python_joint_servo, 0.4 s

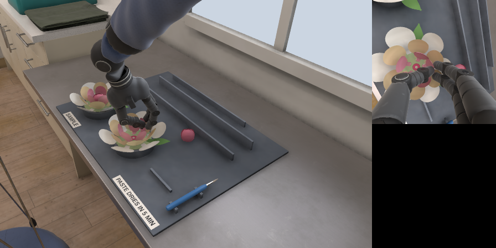R joints 65 78 -121 132 -20 -51 151, 434 -418 93, 38 -4 -92, 70 -64 31, 0, tips 0 -11 177, 15 7 178, -15 6 178. Torso joints 921. Base. Camera -132 -900 634, 69 41 -60, 53 -85 3
arm.servo_j([1.136, 1.363, -2.114, 2.298, -0.350, -0.898, 2.641])
arm.gripper.move(0.000)
arm.move_thumb(0.000, -0.011, 0.177)
arm.move_index(0.015, 0.007, 0.178)
arm.move_middle(-0.015, 0.006, 0.178)
torso.move(0.921)
base.move(0.000, 0.000, 0.000)

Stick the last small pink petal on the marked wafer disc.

arm.servo_j([1.125, 1.357, -2.116, 2.291, -0.329, -0.899, 2.628])
arm.move_thumb(0.000, -0.007, 0.176)
arm.move_index(0.015, 0.005, 0.178)
arm.move_middle(-0.015, 0.004, 0.177)
